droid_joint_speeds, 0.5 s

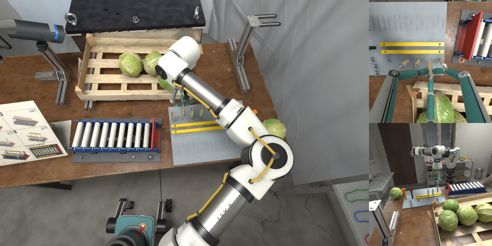R joints 112 48 -96 98 100 -94 -18, 638 -265 179, 0 0 -100, 37 93 0, 10, tips 0 -11 198, 9 6 199, -10 6 198. Torso joints 253. Base. Camera 227 -263 868, 41 -2 -91, 3 -100 3

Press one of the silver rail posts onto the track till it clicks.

[0.19, -0.25, 0.10, -0.10, 0.20, -0.16, 0.17, 0.83, 0.000, 0.000, 0.000, 0.000, -0.002, 0.000, 0.000, 0.000, 0.000, -0.001, 0.000, 0.000, 0.000]
